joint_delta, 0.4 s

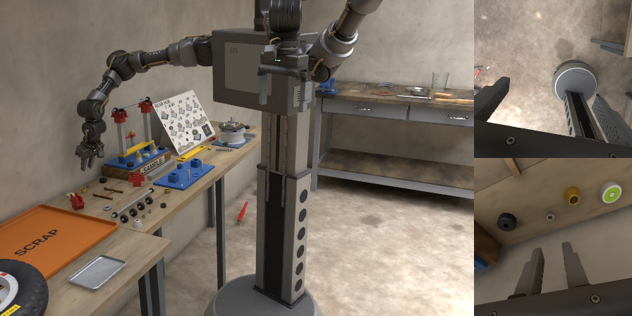R joints 73 63 -115 78 -54 -23 9, 433 -653 102, 5 -41 -91, 99 14 -1, 25. L joints -27 139 38 112 -72 39 146, 447 374 542, 0 0 -100, 0 -100 0, 110. Torso joints 904. Base. Camera 1303 971 785, -71 -62 -35, -66 75 0

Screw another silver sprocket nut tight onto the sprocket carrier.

R426449465414617522470500 L502499501504500499503500 B500500500
